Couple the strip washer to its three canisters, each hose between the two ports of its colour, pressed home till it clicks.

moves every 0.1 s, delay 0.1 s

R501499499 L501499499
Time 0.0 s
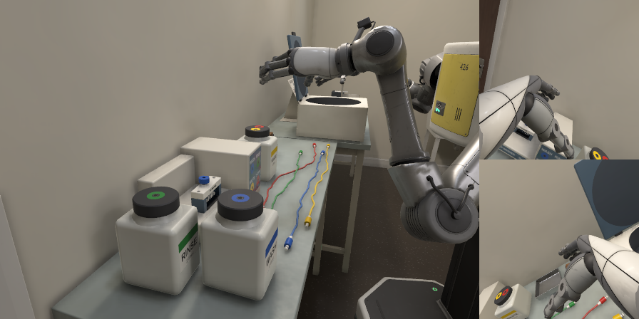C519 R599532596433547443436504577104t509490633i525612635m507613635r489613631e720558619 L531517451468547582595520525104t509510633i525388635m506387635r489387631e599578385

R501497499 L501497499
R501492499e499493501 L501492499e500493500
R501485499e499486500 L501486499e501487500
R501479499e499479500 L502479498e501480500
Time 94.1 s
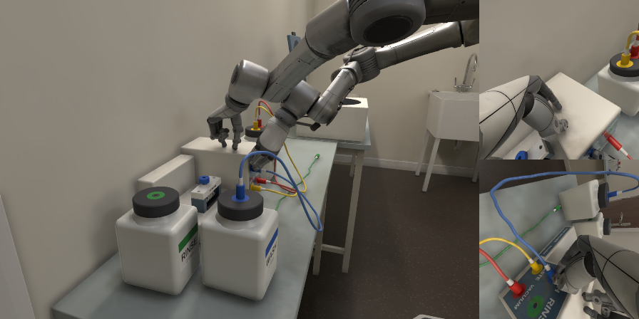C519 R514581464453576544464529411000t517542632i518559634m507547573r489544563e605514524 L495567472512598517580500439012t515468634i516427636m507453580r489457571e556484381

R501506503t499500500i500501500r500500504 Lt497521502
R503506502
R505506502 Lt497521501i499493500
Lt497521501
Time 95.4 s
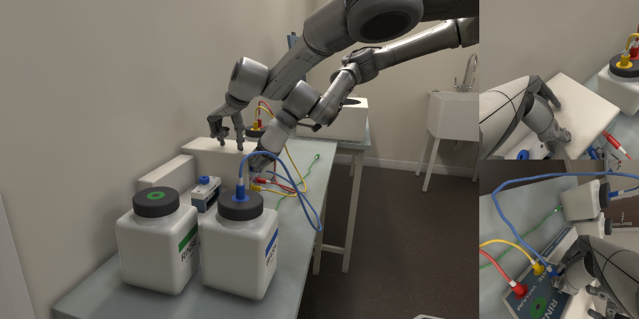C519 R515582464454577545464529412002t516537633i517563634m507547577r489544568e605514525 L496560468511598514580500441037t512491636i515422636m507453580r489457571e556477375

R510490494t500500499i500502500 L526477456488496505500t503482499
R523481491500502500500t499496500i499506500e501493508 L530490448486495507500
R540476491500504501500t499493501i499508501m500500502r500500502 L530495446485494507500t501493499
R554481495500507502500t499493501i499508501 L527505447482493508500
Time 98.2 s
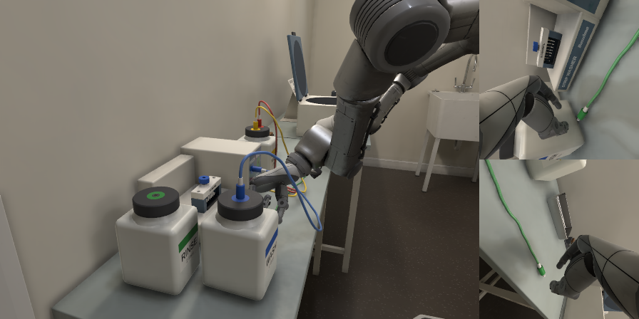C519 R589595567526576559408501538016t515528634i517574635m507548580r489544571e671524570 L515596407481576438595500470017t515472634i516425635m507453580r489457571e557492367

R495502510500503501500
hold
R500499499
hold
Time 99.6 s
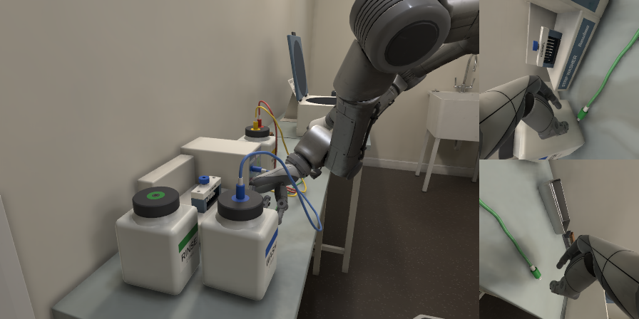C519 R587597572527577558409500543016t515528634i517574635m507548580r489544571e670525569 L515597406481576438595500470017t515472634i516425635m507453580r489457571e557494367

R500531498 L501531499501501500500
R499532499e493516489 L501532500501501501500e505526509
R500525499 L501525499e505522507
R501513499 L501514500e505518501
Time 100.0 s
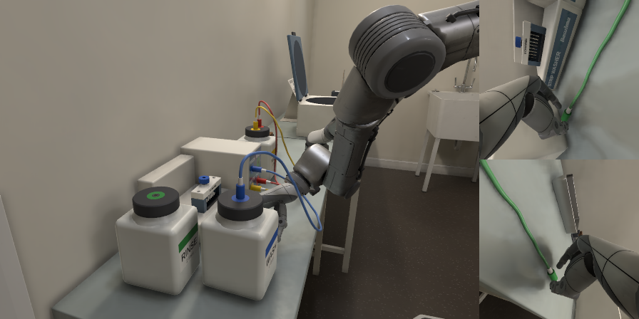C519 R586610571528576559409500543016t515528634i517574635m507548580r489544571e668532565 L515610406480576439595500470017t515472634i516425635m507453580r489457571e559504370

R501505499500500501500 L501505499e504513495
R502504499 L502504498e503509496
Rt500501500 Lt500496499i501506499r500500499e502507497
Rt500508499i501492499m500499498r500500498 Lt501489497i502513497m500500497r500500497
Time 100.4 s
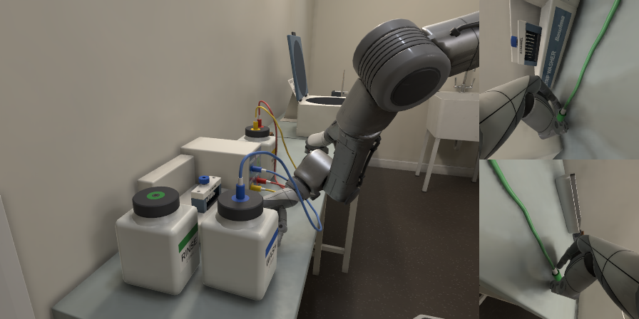C519 R586611571527576559409499542016t515528634i516574635m507548580r489544571e668533564 L515611406480576439595501469016t515472634i516425635m507453580r489457571e560507369

Rt501516496i502485496m500500496r500500497 Lt501482495i503520495
Rt502520494i503480494r500500497 Lt501482495i503517495m500500496r500500497
R500503499t502522494i503483495m500500497r500500497 Lt501484496i502512496m500500497r500500497
R499501499t503532488i504479491m500500497r500500497 L500501499t503471488i504523489m500500497r500500497
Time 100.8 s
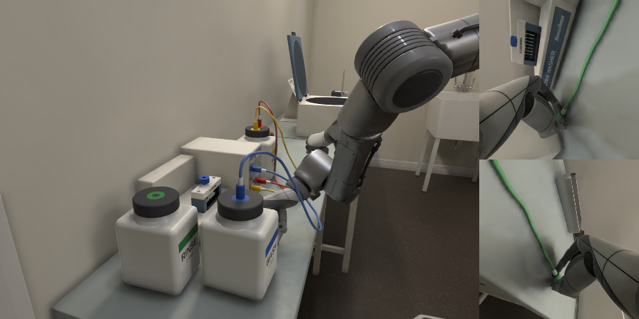C519 R587611571528576559409500543005t516533633i518561632m507547576r489544568e668533564 L515611406480576439595501469004t516465632i518437633m507453575r489457567e560508368

R499499499t504537483i505474486m500500497r500500497 L500499499t504466484i506529485m500500497r500500497
Rt505538482i506472485m500500497r500500497 L500499500t504466484i505530485m500500497r500499497
Rt504537483i506471485m500500497r500501497 Lt504466484i505531484m500500497r500499497
R501498499t504537483m500500497r500501497 L501499499t504466484m500500497r500499497
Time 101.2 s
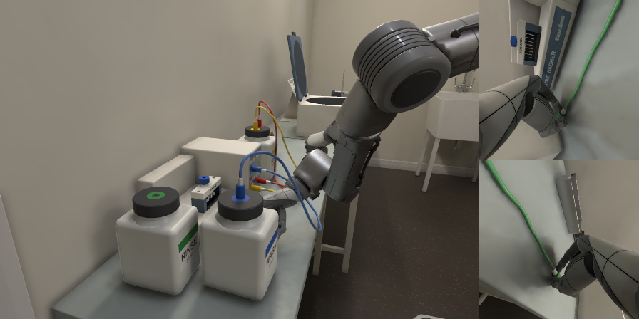C519 R586611571527576559409500543003t516535633i518561633m507547572r489544564e668533564 L515611406480576439595500469002t516463632i518437633m507453572r489456563e560507368

Rt504537483i506470484m500500497r500501497 Lt504466484m500499497
Rt504536483m500500497r500501498 Lt503472488i505524489r500499498
Rt503529488i505475488m500501497r500501498 Lt501480492i503517493m500499498r500499498
Rt502523491i504480491 Lt501487496i502511497m500499498
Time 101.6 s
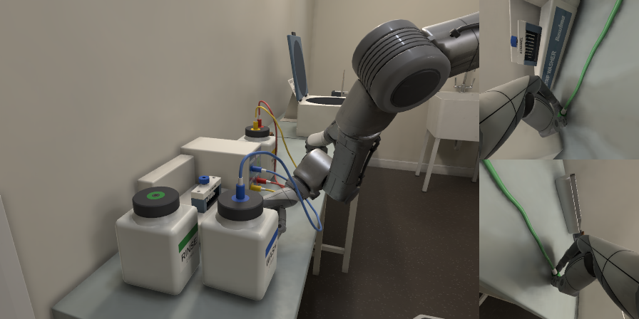C519 R586611571527576559410500543003t516536633i518562633m507548568r489546561e668533565 L515611406480577439595500469003t516463633i517437633m507452568r489455561e560507368

Rt501515495i502487495m500501498r500501498 L501499499t501487496i502511496r500498499
Rt501516495i501486495m500501499r500501499 Lt500487496i502512496
Rt501521492i498482492 Lt501484496i502516495r500499500
Rt501515495i500488495 Lt501484495
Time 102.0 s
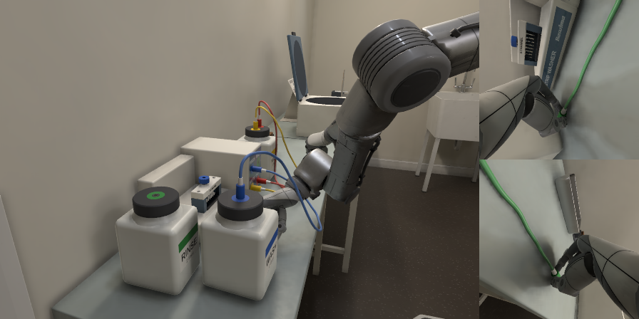C519 R586611571527576559410499543004t516536633i517562633m507549567r489547559e668533565 L515611406480577439595500469004t516464633i517437634m507452567r489453560e560507368

Rt501515495m500500501 Lt501483495m500500501
Rt501515495 Lt501481493i503517493
R501498499t501515495r500500501 L501499499t501483494i503515494
R500493497t501515495 L501492500t501484494
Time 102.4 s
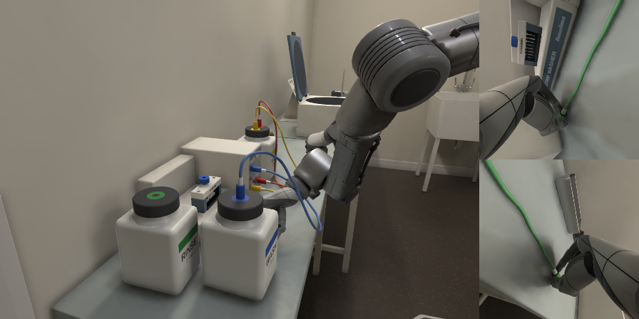C519 R586610571527576559409500543004t516536633i517563633m507549567r489547560e668532565 L515610406480577439595500469003t516464633i518436634m507452568r489453560e560507368

R502487493t501515495 L502483502t501484494
R515482480501499502500t501515495 L503474505500501501500t501484495
R531482467502498505500t501514495 L504469507501501501500t501484495e495480499
R545487460503497507500t501517494i503484494e527504502 L503473506501501502500t501484495e496482500
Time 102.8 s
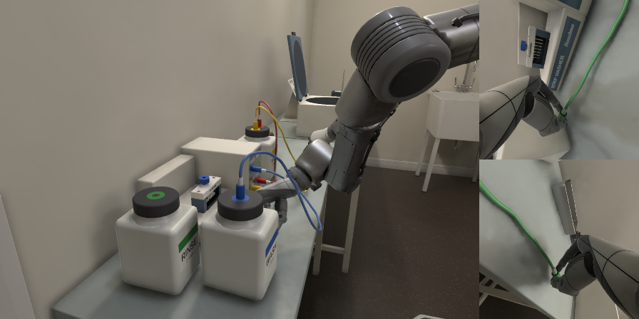C519 R592604564524576560409496541004t516536633i517563633m507549567r489547560e673532566 L515601408479577439595501468004t516464633i518437634m507452568r489453560e559500366

R551494458503496507500t502522493i504480492e529508499 L503481505501502502500t501484494
R551499456503496507500t502525491i504476490e528514494 L503485503500502502500t501484494
R549501453503497507500t503529488i504473487e525519490 L501482502500501502500t501484494
R545501450503497506500t503533485i503470484e519523485 L500477502501501502500t501484495
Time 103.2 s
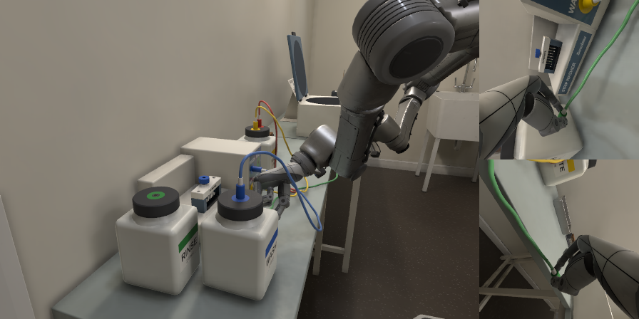C519 R611603546512576564408484535003t516536633i521562634m507549568r489547560e685536565 L516593410475576441594505466004t516464633i518436634m507452568r489453560e558495365

R541501446503496506500t504536483i503467481e515528480 L500472501501501502500t501484495
R535500442502495506500t504536482e520536470 L500465500501500502500t501484495
R529499439502495506500t504536482e531545458 L499460498502500501500t501484494
R522496437502493505500t504536482e538546449 L496452496505499500500t501481493i502517493
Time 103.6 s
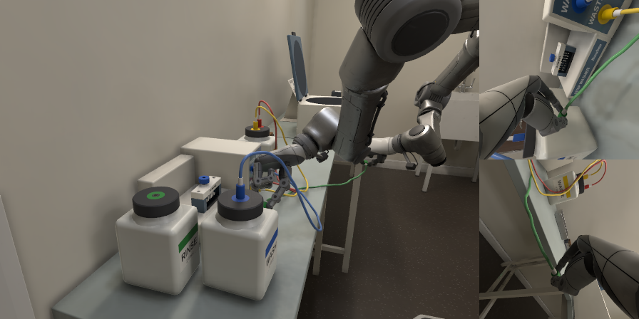C519 R625603523500575567407475528003t516537633i518562634m507549568r489547560e695550553 L516580411472577443594508465004t516464633i518437634m507452568r489453560e557486361

R515493436502491504500t504536483i506467481e540541445 L493446493508498498500t501481493
R506487437501487504500t504535483e535533447 L490441489513496496500t502478492i503521491
R497483441501484503500t504536483e517524460 L488438487518495495500t503474490i505525489
R487478446501482502500t504536482e492516477 L483439483523494494500t503470487i505528486
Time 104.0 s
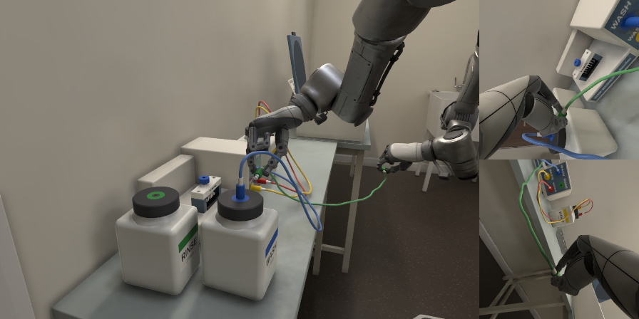C519 R627598497485573567405470512003t516537633i518562634m507549568r489547560e708564532 L512556408479587456595509471003t516463633i517437634m507452568r489453560e560469346

R478475452501480501500t504536482e475510488 L478443480525494493500t504466484i507531483
R470474459500479500500t504536483e466506496 L474452476526494494500t504463482i507534481
R465473466500479499500t504536483e461502501 L471461473527494495500t504464482
R460471473500479499500t504536483e456498507 L467471470528494495500t504464482
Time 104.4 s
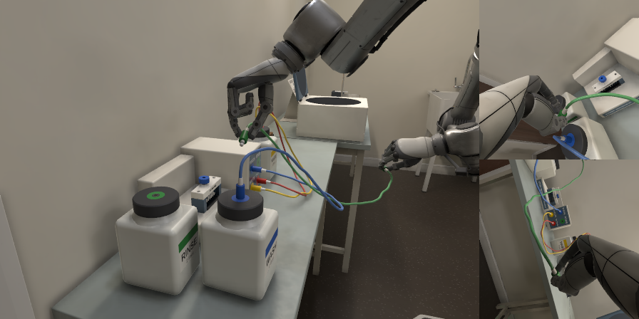C519 R615587480467572561406470485003t516537633i518562634m507549568r489547560e695568529 L502537400490599490598508483002t516463633i517437634m507452568r489453560e571458325

R457471477500479499500t504536483e453494511 L465478468528495496500t504464482
R452472481501478498500t504536483e447489515 L463486468527495497500t504464482
R448473485503477496500t504535483e442482518 L463493468527494498500t504464482
R443476489505477494500t504535483e437474520 L465500470526494498500t504464482
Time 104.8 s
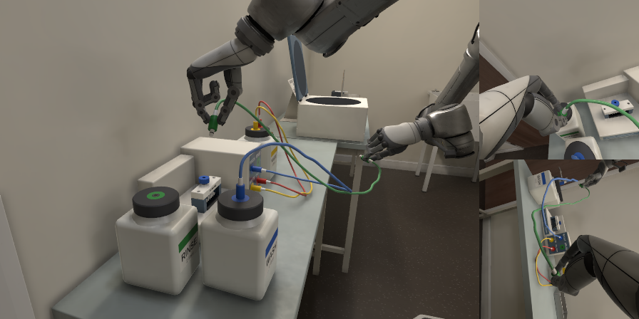C519 R594576471453573550414475456003t516537633i518562634m507549568r489547560e674564535 L486530388495596529600507494002t516463633i518437634m507452568r489453560e578460314

R440481491506477493500t504535483e435466521 L469507472523495498500t504464482
R438486494509477491500t504536483e434458521 L472514476521496499500t504464482
R437490497511477490500t504535483e436452519 L476520480519496499500t504464482
R436493500513478489500t504535483e437447514 L479524482516496499500t504464482
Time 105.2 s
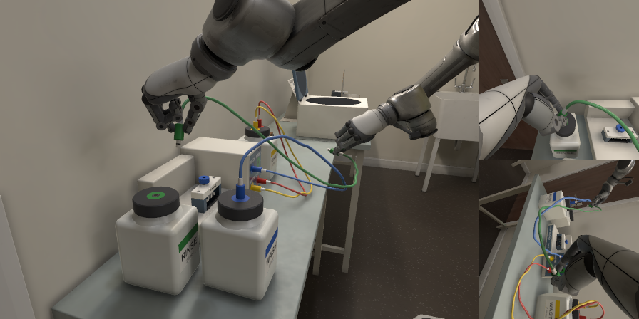C519 R568571468448573544430493429003t516537633i518562634m507549568r489547560e647548542 L473535379496582557600504501002t516463633i518437634m507452568r489453560e577464314

R437496501514478488500t504535483e440444508 L481525485514496499500t504464482
R437497502514479488500t504535483e443442501 L483528487513497499500t504464482
R440498502513480488500t504535483 L486528487512497498500t504464482
R451498502511483491500t504535483 L489522489510497499500t503467484i506532483
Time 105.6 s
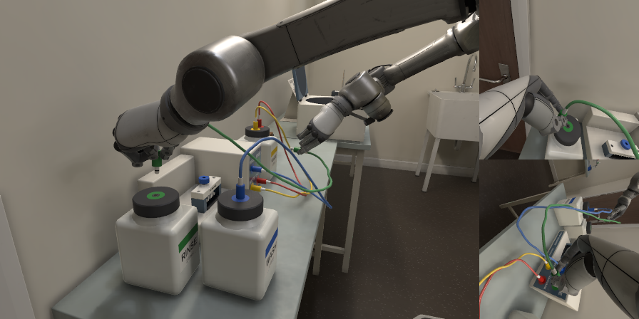C519 R542571469448573545455521413003t516537633i518562634m507549568r489547560e624525543 L465546374495570571600501506002t516463633i518437634m507452568r489453560e575484316

R466497502507488494500t504535483 L493514494508498500500t504466483i507533482
R483498502503494496500t504535483 L498506499t504464482i507534481
R494497502501497498500t504535483 L502500501t504464482
Rt504535483 Lt504464482
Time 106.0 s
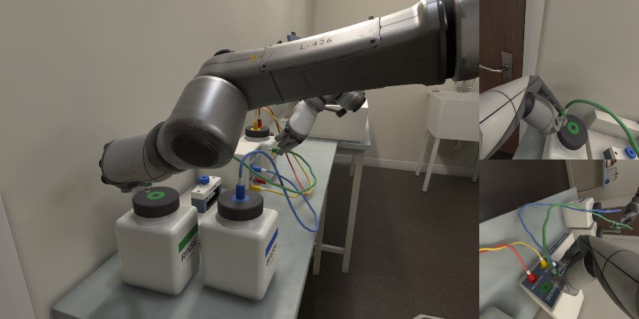C519 R532570470448573544466530411003t516537633i518562634m507549568r489547560e616516541 L462550372494564576600500508002t516462633i517437634m507452568r489453560e574492317

Rt504535483 L502498501t503470487i506529486m500500499
Rt504535483 Lt502478492i504521491m500499498r500500499
Rt504535483 Lt501485495i503515494m500499499
Rt504535483 Lt501485495
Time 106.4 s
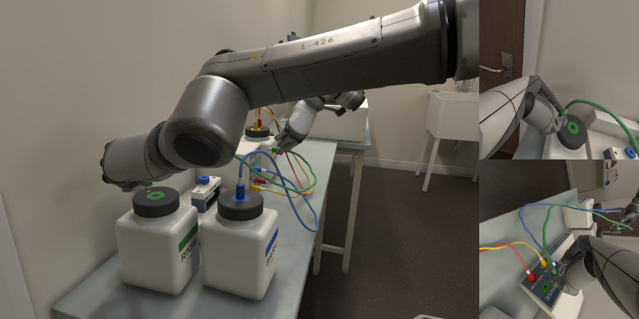C519 R532570470448573544467530410003t516537633i518562634m507549568r489547560e616516541 L462550372494565576600500508004t516464634i518437634m507451566r489453559e574492317

Rt504535483 L502498501501500500500t501484494r500500501
R502499501t504535483 Lt501483494m500501501
R503499502t504535483 L502498501500500500500t501483494
Rt504535483 L502497501t501483494
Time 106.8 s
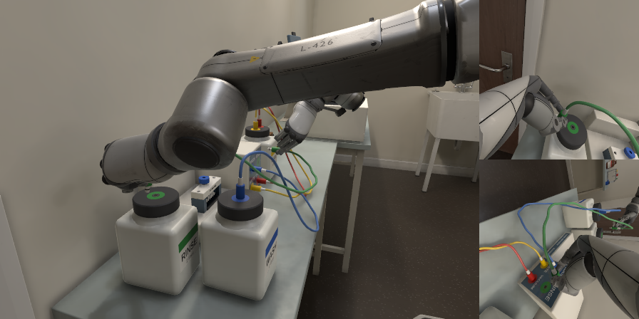C519 R532570470447573544467529410003t516537633i518562634m507549568r489547560e616516541 L462550372494564577600500508003t516464633i518437634m507452567r489453560e574493318

R502499502t504535483 Lt501483494
Rt504535483 Lt501483494
Rt504535483 Lt501483494
Rt504535483 Lt501483494
Rt504535483 Lt501483494
Rt504535483 Lt501483494
Rt504535483 Lt501483494
R501500501t504535483i507466480 Lt501483495
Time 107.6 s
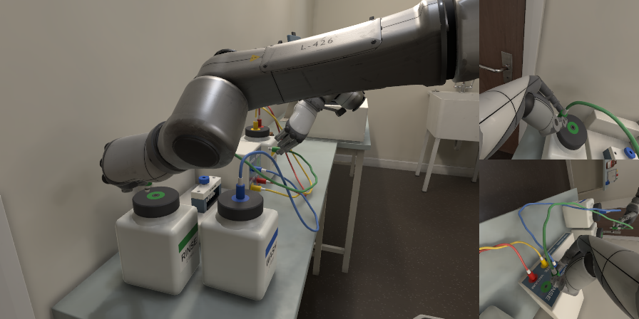C519 R532570470447573544467529410003t516537633i518562634m507549568r489547560e616516541 L462550372494564577600500508003t516464633i518437634m507452567r489453560e574493317

R498508505499499499500t504535483 L501502511501500498500t502483495
R494520510499498497500t504535483 L500508524503500495500t502483494
R492525514499498496500t504535483 L499512530504500495500t502483494
R492523513498498497500t504535483 L500512527504500496500t502483494
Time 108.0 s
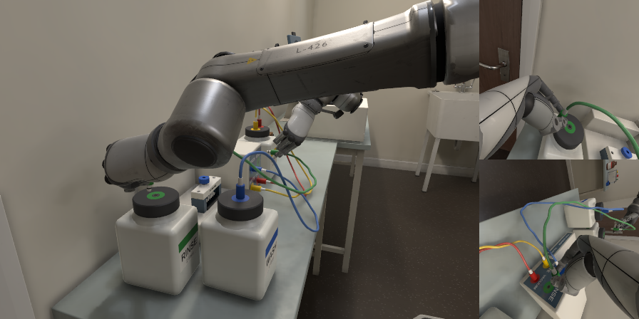C519 R530577473449575542469530410003t516537633i517562634m507549568r489547560e617517541 L462553379497562579600495508003t516464634i518437634m507452567r489453560e572495322

R493516509498498498500t503535483 L501510518503499497500t502483494
R495509505t503535483 L502507511501500498500t502483494
R497503503500499499500t503535483 L502504505500500499500t502483494i501514495
Rt503535483 Lt502483494
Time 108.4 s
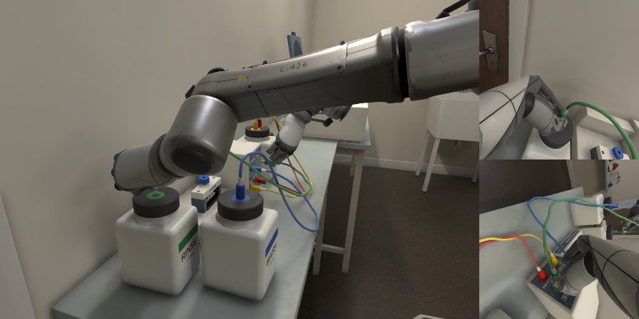C519 R527582476450577540472529409003t516537633i517562634m507549568r489547560e617518541 L462557384499560580599492508003t516464634i518437634m507452567r489453560e570498326

Rt503535483
Rt503535483
Rt503535483 Lt502484494
Rt503535483 Lt502484494
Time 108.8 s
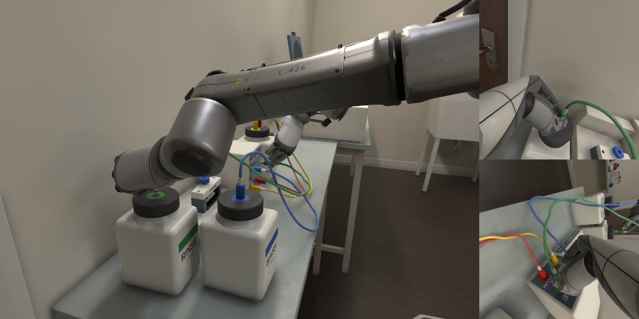C519 R527583476451577540472529409003t516537633i517562634m507549568r489547560e617518541 L462558385499560580599491508003t516463634i517436634m507452567r489453560e570498326

Rt503535483 Lt502484494
Rt503535483 Lt502484494
Rt503535483 Lt502484494i503515494
Rt503535483 L504497502t502484494
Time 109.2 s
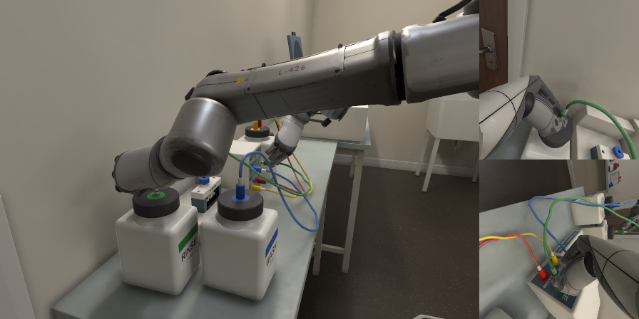C519 R527583476451577540472529409003t516537633i517562634m507549568r489547560e617518541 L462558385499560580599491508003t516464633i517437634m507452567r489453560e570498326

Rt503535483 L504497503t502484495
Rt503535483 Lt502483495
Rt503535483 Lt502483495
Rt503535483 Lt502483495
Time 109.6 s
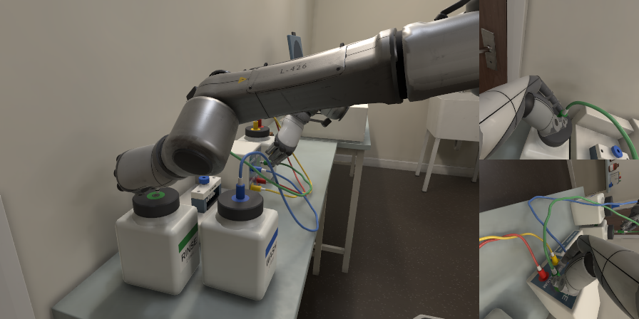C519 R527583476451577540472529409003t516537633i517562634m507549568r489547560e617518541 L462557385499560580599491508004t516464634i518437634m507452567r489453560e570498326

Rt503535483 Lt502483494
Rt503535483 Lt502483494
Rt503535484
Rt503535484
Rt502535484
Rt502535484
Rt502535483
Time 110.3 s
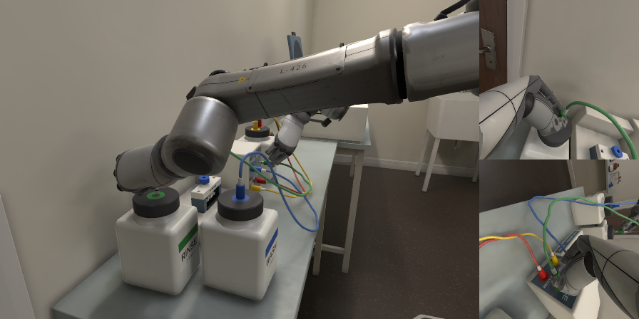C519 R527583476451577540472529409003t516536633i517562634m507549567r489547560e617518541 L462557385499560580599491508003t516464634i518437634m507452567r489453560e570498326

R502499500500500501500t502535483
Rt502535483
R500500501t502535484 L502499501
R497501501t502535484 L501502502
R495501502t502535484 L500504503
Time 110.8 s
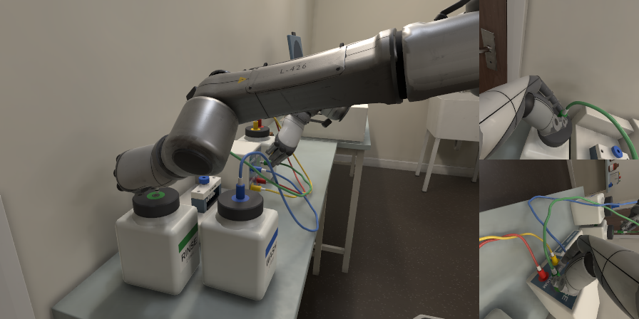C519 R526583476450577540472529409003t516536633i517562634m507549567r489547560e617518540 L462558385499560580599491508003t516464634i518437634m507452567r489453560e570498326

R495501502t502535484 L500505503
R496500502t502535484 L501504502
R496499502t502535484 L503504501
R495499503t502535484 L503504501t503479492i502518493
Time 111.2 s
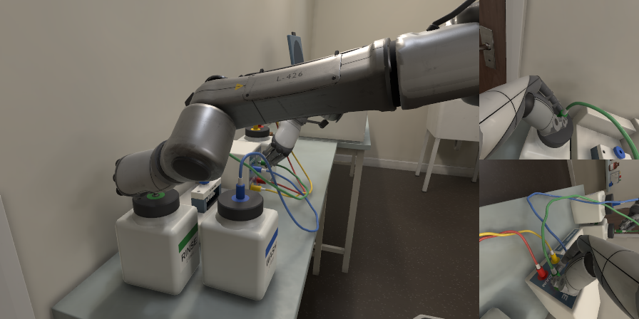C519 R524583477450577540472529409003t516536633i517562634m507549567r489547560e616518539 L461560386499560580599491508003t516464634i518437634m507452567r489453560e570500328

R494500503t502535484 L502505501t504475490i503522491
Rt502535484 Lt504471487i504526488
R497500502500499501500t502535484 L502504502500500499500t505468485i505529485
Rt502535484 Lt505465483i505533483
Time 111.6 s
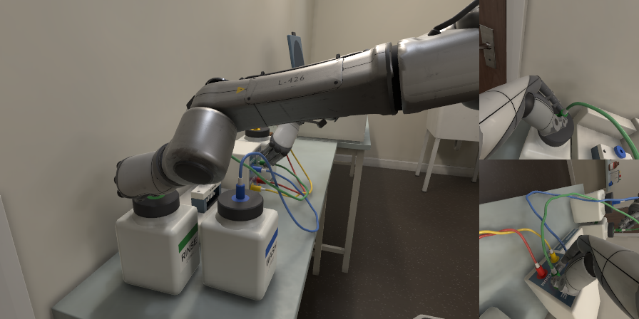C519 R524583477450577540472529409003t516536633i517562634m507549567r489547560e616518539 L462560386498559580599492508002t516463633i519437634m507452567r489453560e570501328

Rt502535484 Lt505464482i506534481
Rt502535484 L502504501t505464481
R497499502t502535484 Lt506464481
Rt502535484 L502505501t506464482
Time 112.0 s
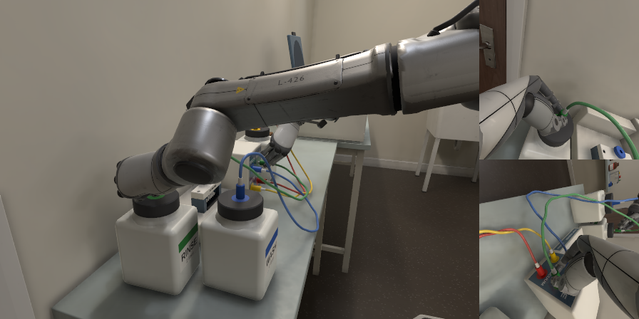C519 R523583477450577540472529408003t516536633i517562633m507549567r489547560e616518539 L462561386499559581599491508002t517462633i518437634m507452567r489453560e569502329

Rt502535484 L502504501t505464482
Rt502535484 L502505501t506464482
R497500502t502535484 Lt506464482
Rt502535484 Lt506464482
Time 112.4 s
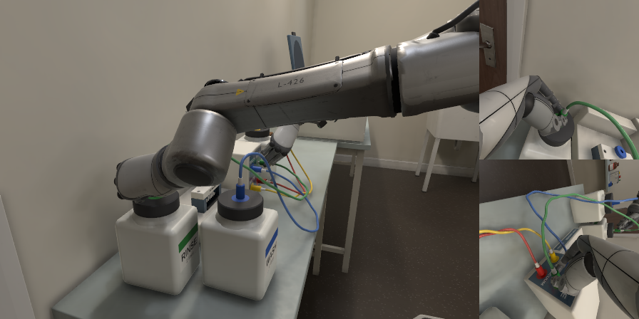C519 R523583477450577540472529408003t516536633i517562633m507549567r489547560e616518539 L462561386498559581599492508002t517462633i518437634m507452567r489453560e569502329

Rt502535484 Lt506464482
Rt501535484 Lt506464482
Rt501535484 Lt506464482
Rt501535484 Lt506464482
Rt501535484 L502506501t506464482
Rt501535484 L502508500t506464482
Rt501535484 L502511500t506464482e498505507
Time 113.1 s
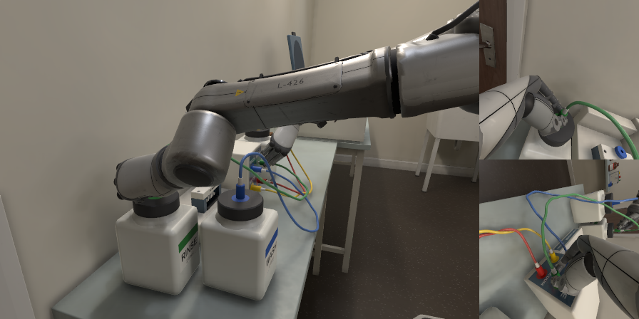C519 R523583477450577540472529408003t516536633i517562633m507549568r489547560e616518539 L461561385498559581599492508002t517462633i518437634m507452567r489453560e569502329

Rt501535484 L502513501t506464482e497506508
Rt501535484 L502515501t504464481
Rt501535484i507466479 L502518501t504464482
Rt501535484 L502517501t504464482
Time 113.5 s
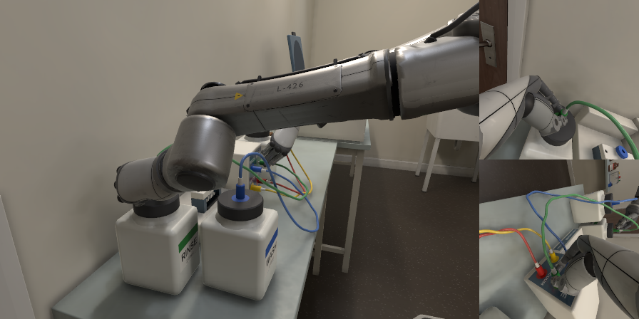C519 R523583477449577540472529408003t516536633i517562633m507549568r489547560e615518539 L461563385498559581599492508002t516463633i518438634m507452567r489453560e569504331

Rt501535484 Lt504463482
Rt501535484 Lt504464482
Rt501535484 Lt504464482
Rt501535484 Lt504464482
Rt501535484 L503508501t504464482
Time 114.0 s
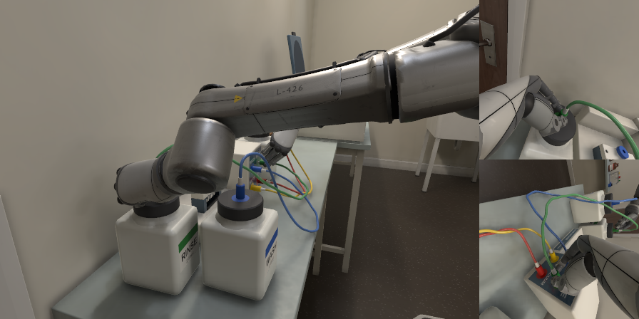C519 R523583477449577539472529408003t516536633i518562633m507549568r489547560e615518539 L461563385498559581599492508002t516463633i518437634m507452567r489453560e569504331

Rt501535484 L503501501t504464482
Rt501535484 L502498501t504464482
Rt501535484 L502495502t504464482
Rt501535484 L503495502t504464482
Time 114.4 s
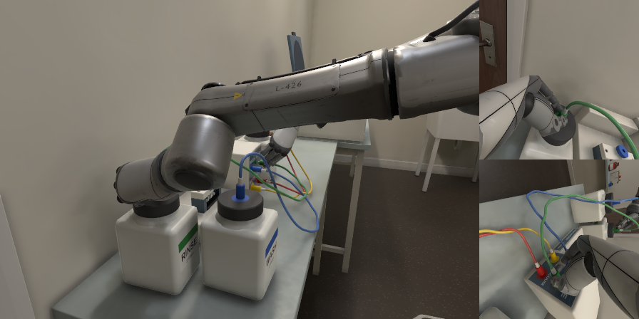C519 R523583477450577540472529409003t516536633i518562633m507549568r489547560e616518539 L461562385499559580599491508002t517462633i518437634m507452567r489453560e569502329

Rt501535484 Lt505464482
Rt501535484 Lt505464482
Rt501535484 L502495501t504464482
Rt501535484 Lt504464482
Rt501535484 Lt503469486i505530485
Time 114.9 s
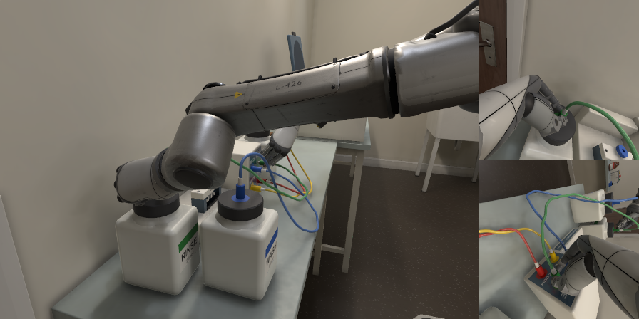C519 R523583477450577540472529409003t516536633i518562633m507549568r489547560e616518539 L462562385499560580599491508002t517462633i518437634m507452567r489453560e569501329

Rt501535484 Lt501486495i502513495
Rt501535484 Lt500501500i499500500
Rt501535484 Li499500500
Rt501535484 Lt500501500i500500499
Rt501535484 Li501500499
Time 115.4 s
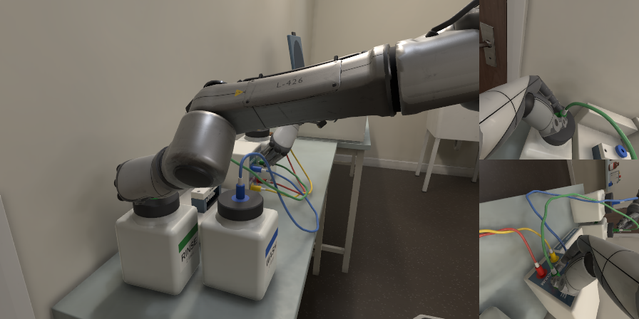C519 R523583477450577540472529409003t516536633i518562633m507549568r489547560e616518539 L462561385499559580599491508006t516464633i517434635m507452567r489453560e569501328

Rt501535484 Lt500502500i501499500
Rt501535484 Lt499507500i500494500m500500502r500501502
Rt501535484 Lt499508501i499491501m500501506r500502505
Rt501535484 Li499494501m500500507r500501505
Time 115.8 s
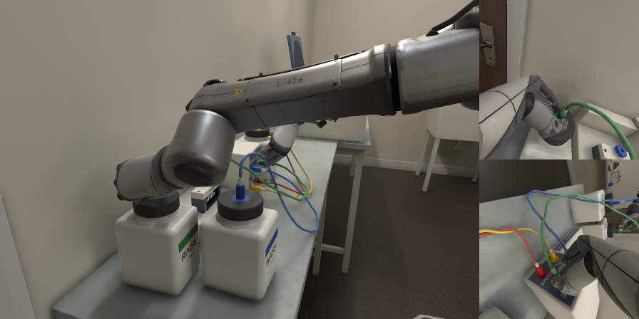C519 R523583477450577540472529409003t516536633i518562633m507549568r489547560e616518539 L462561385499559580599491508014t515470634i517428635m507452570r489454562e569501328

Rt501535484 Lm500500506r500501506
Rt501535484 Li500501500m500500506r500501506
Rt501535484 L501499500m500502504
Rt501535484 L502494494m500501504r500501503
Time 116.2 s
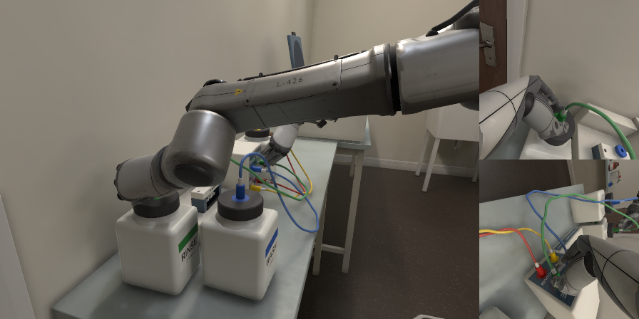C519 R523583477450577540472529409003t516536633i518562633m507549568r489547560e616518539 L462561385499559580599491508017t515473634i517426635m507453578r489456570e569501328

Rt501535484 L502487487
Rt501535484 L504470483496504502500i499500500r500501501
Rt501535484 L508452484492509504500e502469485
Rt501535484 L512439494487514505500
